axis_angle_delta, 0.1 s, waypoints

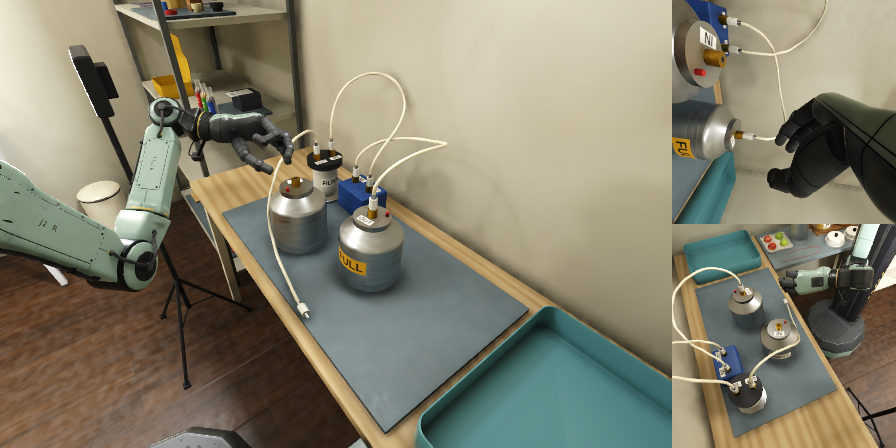R 605 15 359, -6 -89 -44, 97 -16 20, 36, tips 19 29 148, 31 83 150, 8 84 150, -13 49 80. Base. Camera 126 -522 712, 63 48 -61, 60 -80 -2

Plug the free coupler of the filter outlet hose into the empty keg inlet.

position: -2.4 -4.4 -7.3; rotation: 0.99 -0.10 -0.11 12.0; gripper: 3.6; thumb: 0.0 0.0 0.0; index: 0.0 0.1 0.0; middle: 0.0 0.1 0.0; ring: 0.0 0.0 -0.1
base: 0.0 0.0 0.0
